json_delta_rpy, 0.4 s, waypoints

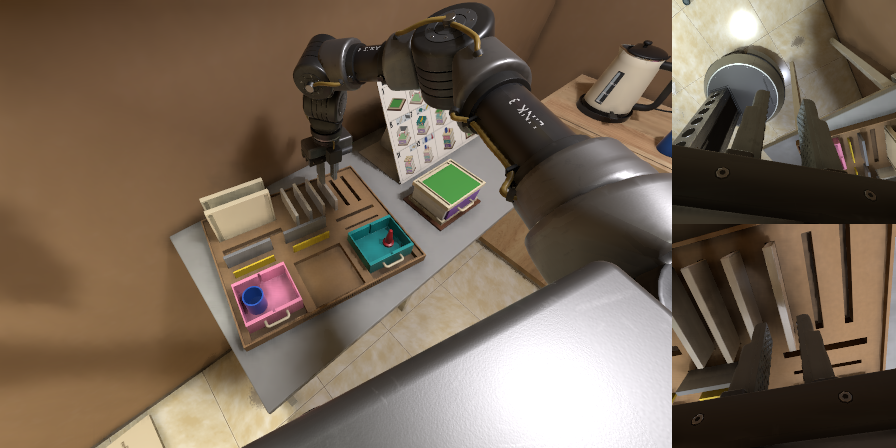R 642 -251 101, 0 -1 -100, 6 -100 1, 23. L 400 385 349, 0 0 -100, 87 -50 0, 26. Base. Camera 118 -31 642, 55 -26 -79, -42 -91 0

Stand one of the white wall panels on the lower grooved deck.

{"right": {"position": {"x": -1.3, "y": -0.2, "z": -54.6}, "rotation": {"roll": 0.6, "pitch": -0.1, "yaw": 0.0}}, "left": {"position": {"x": -0.4, "y": -0.6, "z": -1.2}, "rotation": {"roll": 0.0, "pitch": 0.1, "yaw": 0.0}}}
